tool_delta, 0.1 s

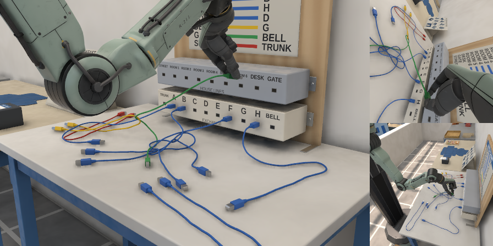R 114 143 964, 51 85 14, -35 6 94, 2, tips 20 39 149, 22 68 150, 8 54 75, -13 51 68. Base. Camera 366, 0 27 96, 100 2 0

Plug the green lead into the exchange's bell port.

R487480538482489488498t503516495i502484494m500500500r500500500 B500500500
